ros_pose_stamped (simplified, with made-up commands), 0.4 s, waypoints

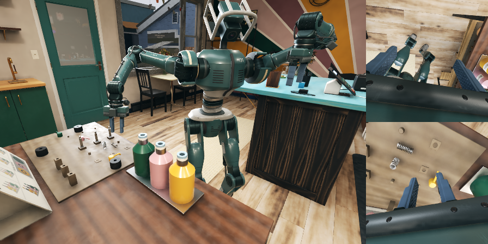R 120 -586 924, 16 -7 -98, 34 94 -1, 36. L 401 142 1194, 0 0 -100, 47 -88 0, 110. Base. Camera 984 -482 1307, -89 25 -38, 26 97 2
right_pose: {position: {x: 0.1198, y: -0.5855, z: 0.9238}, orientation: {x: 0.169, y: 0.982, z: -0.021, w: 0.085}}
right_gripper: {position: 0.0360}
left_pose: {position: {x: 0.4007, y: 0.1421, z: 1.1943}, orientation: {x: -0.970, y: -0.241, z: 0.000, w: 0.001}}
left_gripper: {position: 0.1100}
base: {forward: 0.0000, left: 0.0000, turn_left: 0.000}

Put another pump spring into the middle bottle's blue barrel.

right_pose: {position: {x: 0.1138, y: -0.5920, z: 0.9086}, orientation: {x: 0.439, y: 0.890, z: -0.060, w: 0.112}}
left_pose: {position: {x: 0.4006, y: 0.1421, z: 1.1941}, orientation: {x: -0.970, y: -0.241, z: 0.000, w: 0.001}}
